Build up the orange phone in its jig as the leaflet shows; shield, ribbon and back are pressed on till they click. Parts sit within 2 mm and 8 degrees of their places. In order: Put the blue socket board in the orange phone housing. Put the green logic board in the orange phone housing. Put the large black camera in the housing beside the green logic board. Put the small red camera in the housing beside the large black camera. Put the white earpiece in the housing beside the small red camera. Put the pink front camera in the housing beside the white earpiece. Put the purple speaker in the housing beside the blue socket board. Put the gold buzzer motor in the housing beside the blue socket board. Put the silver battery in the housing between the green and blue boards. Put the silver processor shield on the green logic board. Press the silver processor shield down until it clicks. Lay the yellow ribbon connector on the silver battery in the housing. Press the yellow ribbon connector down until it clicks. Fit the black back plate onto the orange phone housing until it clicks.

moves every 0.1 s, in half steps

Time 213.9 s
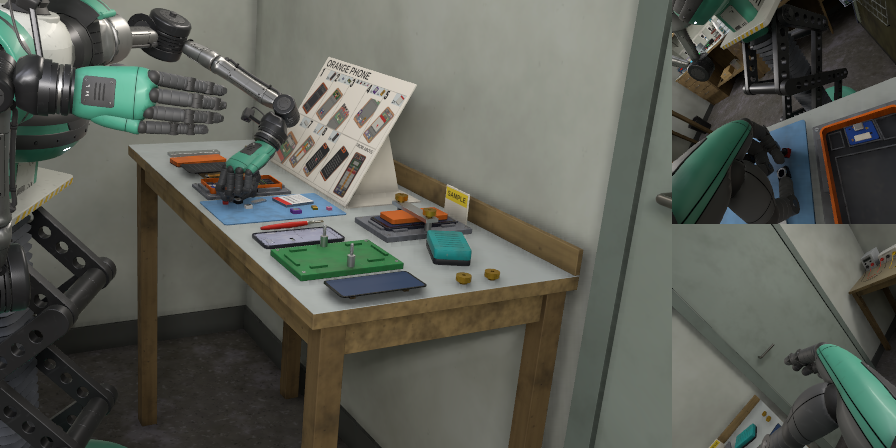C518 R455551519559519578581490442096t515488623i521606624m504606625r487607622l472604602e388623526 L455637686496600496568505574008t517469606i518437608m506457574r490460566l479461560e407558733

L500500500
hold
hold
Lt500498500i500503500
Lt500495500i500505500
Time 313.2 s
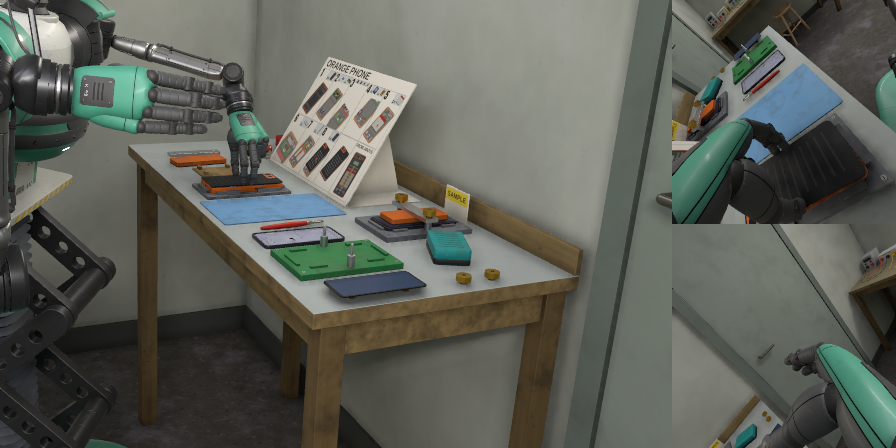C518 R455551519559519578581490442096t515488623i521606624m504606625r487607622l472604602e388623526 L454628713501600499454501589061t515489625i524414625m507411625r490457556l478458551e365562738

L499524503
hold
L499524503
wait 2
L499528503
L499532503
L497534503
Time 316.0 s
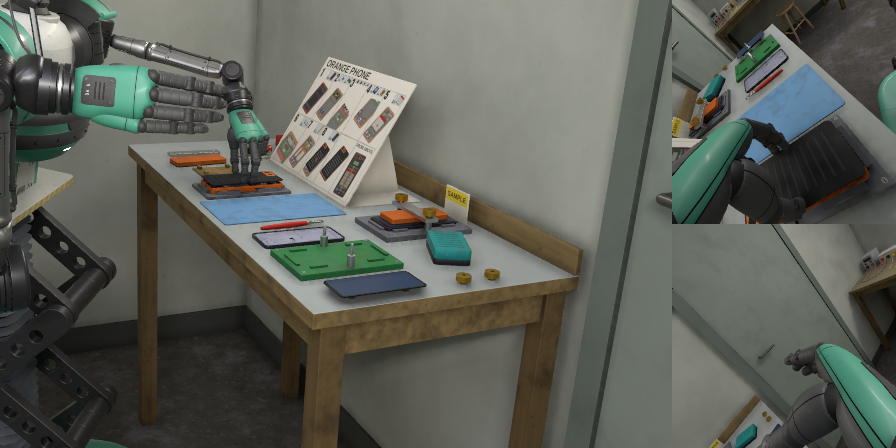C518 R455551519559519578581490442096t515488623i521606624m504606625r487607622l472604602e388623526 L454627713501600499452501588061t515488625i524413625m507410625r490457556l478458551e364561737

L501508502
L501506502
L500506500
L498508501e500508500
L498510501
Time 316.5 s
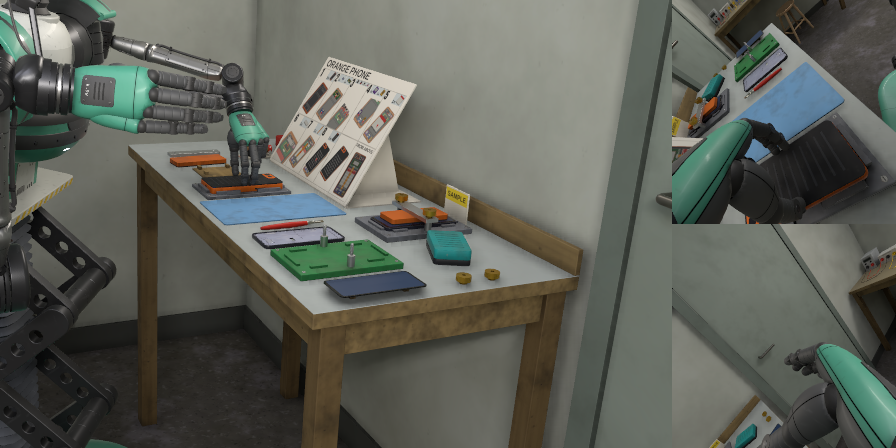C518 R455551519559519578581490442096t515488623i521606624m504606625r487607622l472604602e388623526 L454628713501600499452501588061t515488625i524413625m507410625r490457556l478458551e364562737

L498514501
L498518501501500502500
L498520501
L499522503
hold
hold
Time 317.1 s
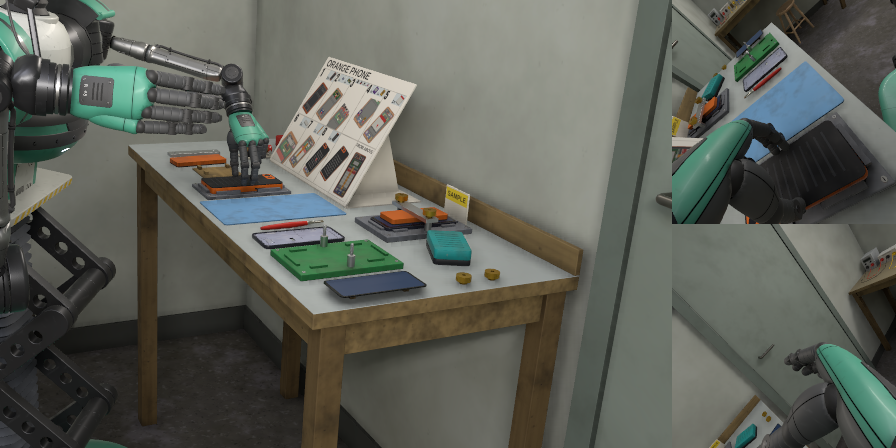C518 R455551519559519578581490442096t515488623i521606624m504606625r487607622l472604602e389623526 L454629713501600499452501588061t515488624i524414625m507411625r490457556l478458551e364562737

hold
L499510503
L499502503
L501500502t501491499i499503500m500506500r500501501l500501501
Lt501500500i499500500m500503500r499500504l501501503
L500500500t500506500i500498500m499501500r500502505l501502507
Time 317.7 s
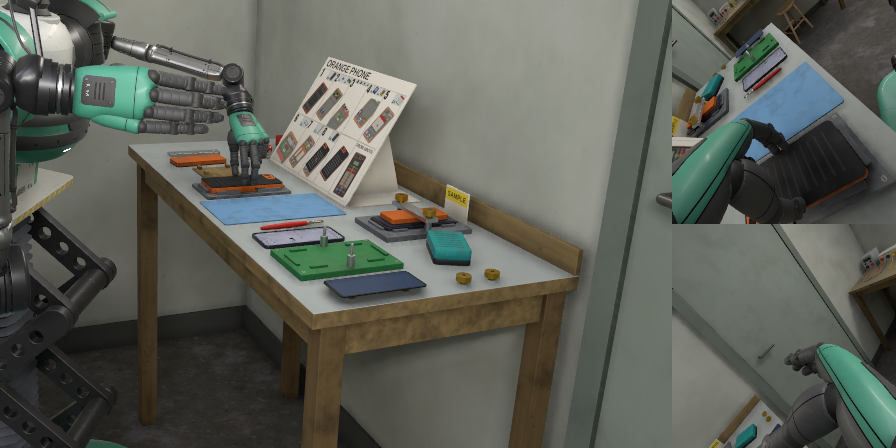C518 R455551519559519578581490442096t515488623i521606624m504606625r487607622l472604602e389623526 L454628713500600499452501588061t515488624i523413625m507410625r490458559l478459553e364562737

Lt500508500r500502508l501501505
Lt500508500i500497500
Lt500506500i500498500r500501503l500500502
Lt500502500i500498500m500501501r500500501
L500498500t500499500r500500501l500500502
L500490500
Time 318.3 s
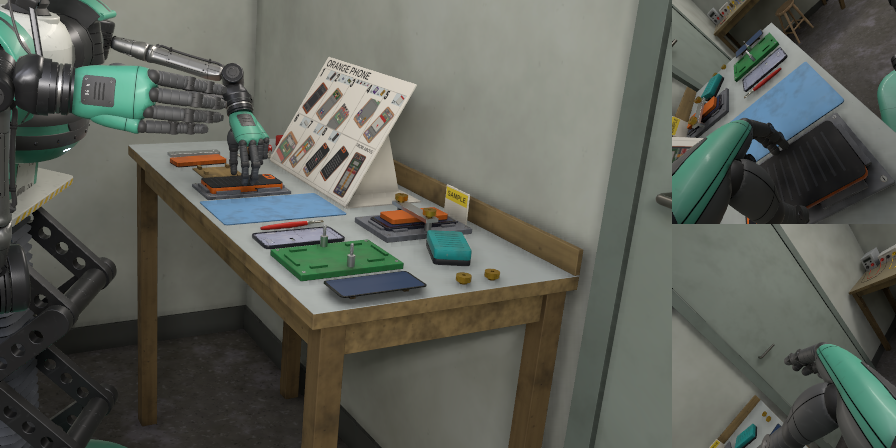C518 R455551519559519578581490442096t515488623i521606624m504606625r487607622l472604602e389623526 L454628713500600499452501588071t515497625i524411625m506410626r490460566l478460559e364562737

L500478500502500499500t500503500i500496500m500497500
L500462500503498497500t500509500i500491500m500490500l500501500
L499452498505494491500t500509500i500491500
L497450499508488484500i500495500
L497452497512484478500m500498499
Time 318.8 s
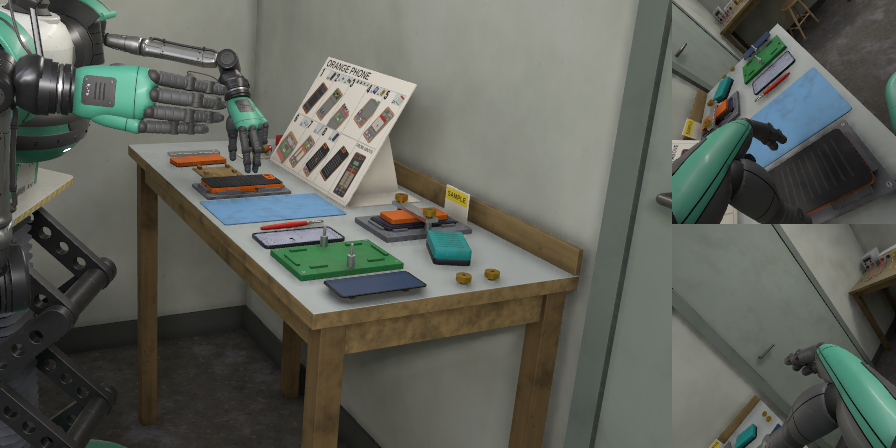C518 R455551519559519578581490442096t515488623i521606624m504606625r487607622l472604602e389623526 L454619713506600503449501586089t515505625i524401625m506401626r490460566l478461559e359562736

L497454497514482475500e442510480
L497454497513482473500
L497456497512482471500
L497456497512482471500
L497456497512484471500
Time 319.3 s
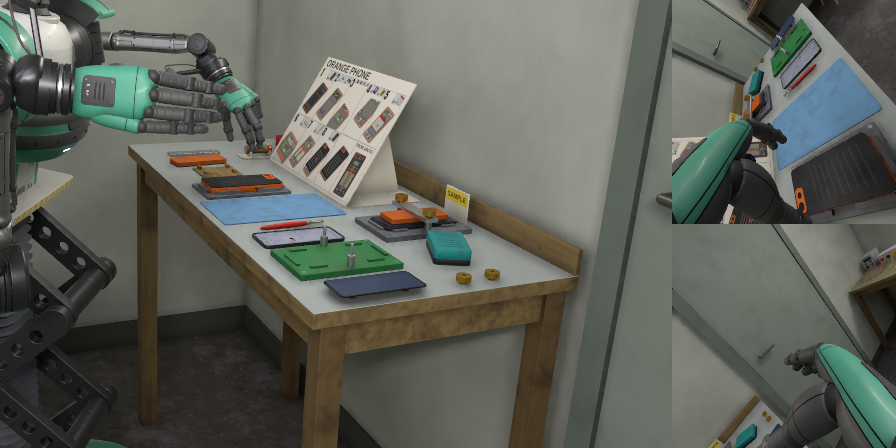C518 R455551519559519578581490442096t515488623i521606624m504606625r487607622l472604602e389623526 L454608713527595517436505577090t515505625i524401626m506401625r490460566l478461559e344564730

L497456497512484471500
L497460497508484473500
L497464499507486475500e458512472
L497478499504492483500e476514479
hold
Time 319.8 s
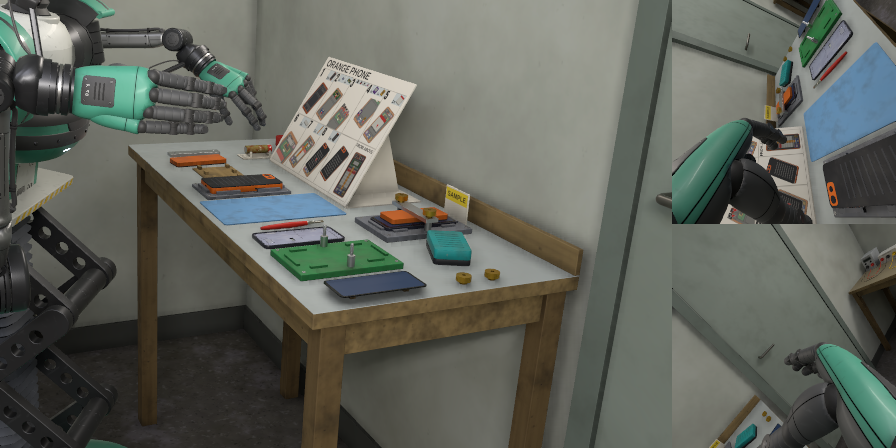C518 R455551519559519578581490442096t515488623i521606624m504606625r487607622l472604602e389623526 L454598713544585528429514569090t515505625i524401626m506400625r490460566l478461559e334566724

L500500500
hold
hold
hold
hold
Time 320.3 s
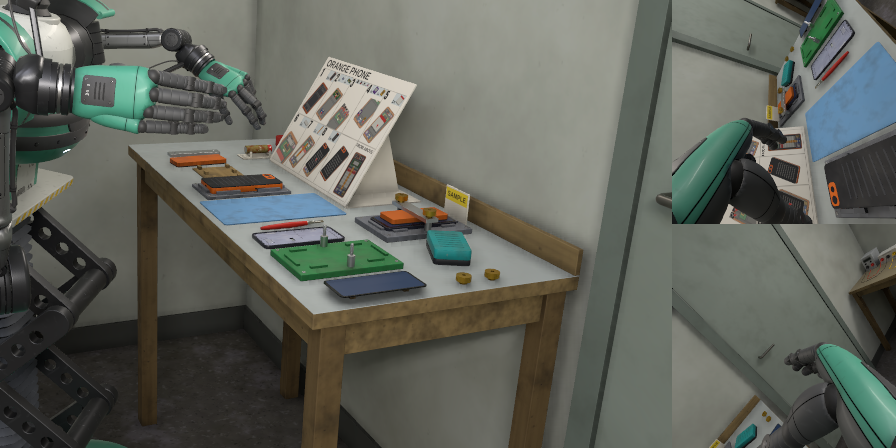C518 R455551519559519578581490442096t515488623i521606624m504606625r487607622l472604602e389623526 L454598713544585528429514569090t515505625i524401626m506400625r490460566l478461559e334566723

hold
hold
hold
hold
hold
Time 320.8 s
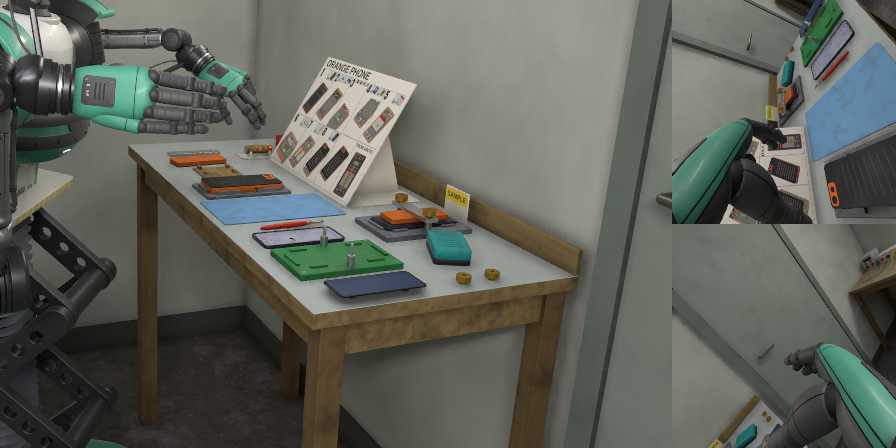C518 R455551519559519578581490442096t515488623i521606624m504606625r487607622l472604602e389623526 L454598713544585528429514569090t515505625i524401626m506400625r490460566l478461559e334566723

done
